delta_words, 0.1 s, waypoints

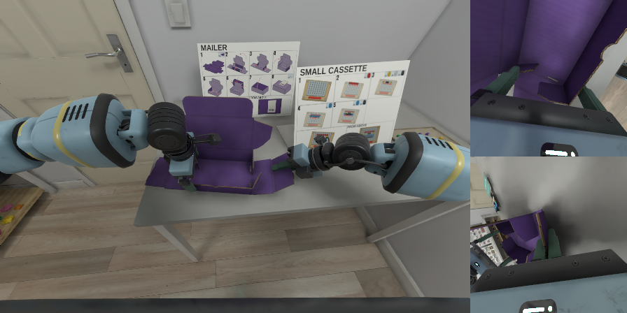R 137 413 316, -65 71 29, 72 69 -6, 3. L -129 390 294, 1 97 24, 5 24 -97, 110. Base. Camera 449, 0 75 67, 100 0 0

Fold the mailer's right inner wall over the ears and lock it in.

R right 12 near 1 ccw 1 close 3 L down 9 near 2 tipaway 5 tipright 1 B500500500
